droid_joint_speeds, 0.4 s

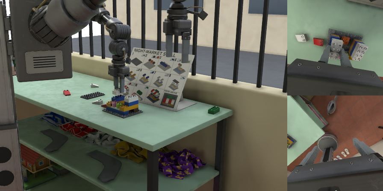R joints 132 40 -116 117 -78 29 163, 459 -292 363, 0 0 -100, 0 -100 0, 110. L joints 96 43 -119 120 -66 -8 8, 430 299 102, 0 0 -100, 42 -91 0, 31. Torso joints 766. Base. Camera -45 -1346 560, 33 90 -27, 94 -34 0

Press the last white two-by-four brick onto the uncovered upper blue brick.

[0.00, 0.00, 0.00, 0.00, 0.00, 0.00, 0.00, 0.00, -0.02, 0.04, -0.01, 0.01, 0.01, -0.03, -0.03, 1.00, 0.000, 0.000, 0.000, 0.000]
